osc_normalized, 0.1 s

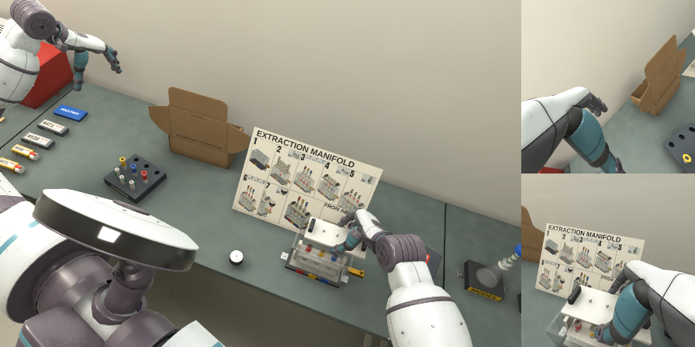R 668 -235 174, -12 41 -91, 95 31 1, 46, tips 21 13 153, 21 103 155, 9 55 79. L 548 638 321, 0 0 -100, -100 0 0, 119, tips 21 14 152, 30 -130 154, 6 -130 154. Camera 39 -313 1063, 56 33 -76, 61 -78 11

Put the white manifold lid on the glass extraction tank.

[-0.020, 0.008, -0.009, 0.000, 0.000, 0.000, 0.49, 0.000, 0.000, 0.000, 0.000, 0.000, 0.000, 0.000, 0.000, 0.000, 0.000, 0.000, 0.000, 0.000, 0.000, 0.000, -1.00, 0.000, 0.000, 0.000, 0.000, 0.000, 0.000, 0.000, 0.000, 0.000]
